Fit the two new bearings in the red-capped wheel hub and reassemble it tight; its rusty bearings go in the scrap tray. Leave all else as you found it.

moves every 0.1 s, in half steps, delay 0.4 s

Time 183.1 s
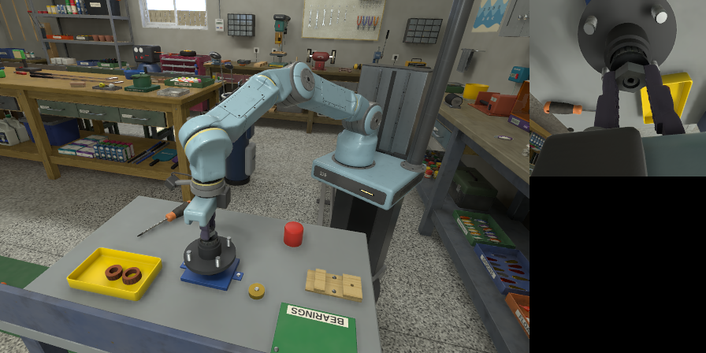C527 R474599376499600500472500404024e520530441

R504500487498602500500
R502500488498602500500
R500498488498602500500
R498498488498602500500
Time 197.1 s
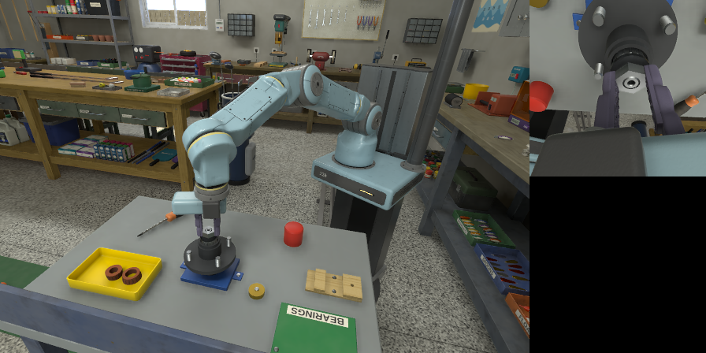C527 R476600373500600501400500501024e524531436

R493498493496604501500
R493498495496584501500
R498498498498542500500
hold
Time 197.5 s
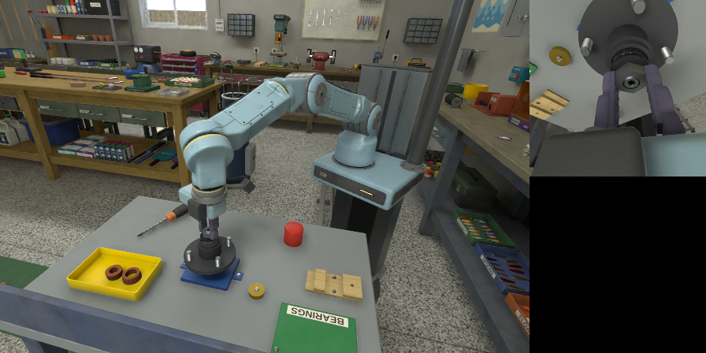C527 R475600371500600502430499572024e526535432

hold
R503498493498500500513
R505498491498492500500
R509500494500456500500
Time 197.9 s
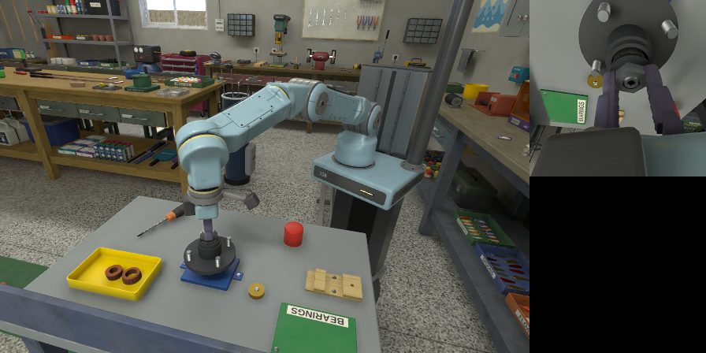C527 R474600370500600501481499598024e527537431

R512500500500416500500
R513500506500398500500
R512500510500396500500
R508500513500398502500
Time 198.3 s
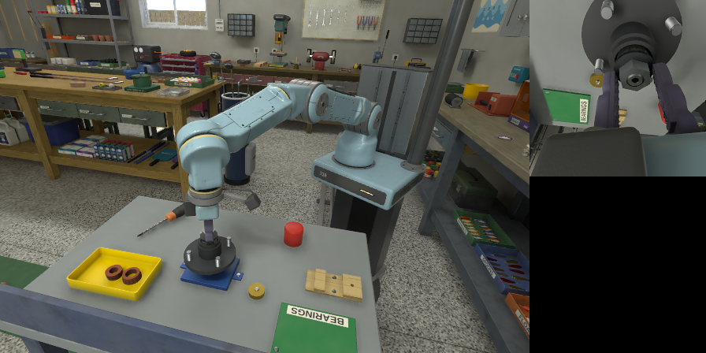C527 R474600369500600500479500598037e527538430

R507500515500398502500
R503500518500396500500
R499500516502396500500
R496500515500398502500e482488525
